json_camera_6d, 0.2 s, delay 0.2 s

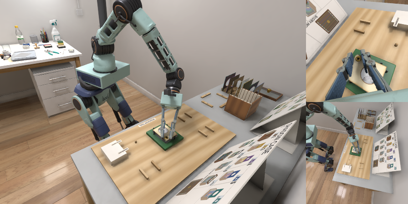R 61 138 747, -16 95 -26, -98 -14 12, 24. Base. Camera 1379, 5 -84 -54
{"arm": {"position": [0.061, 0.138, 0.747], "rotation": [-0.082, -0.272, -0.959, -0.983, -0.135, 0.123], "gripper": 0.024}, "base": [0.000, 0.000, 0.000]}

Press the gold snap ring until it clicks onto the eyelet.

{"arm": {"position": [0.061, 0.132, 0.743], "rotation": [-0.082, -0.271, -0.959, -0.983, -0.135, 0.123], "gripper": 0.024}, "base": [0.000, 0.000, 0.000]}
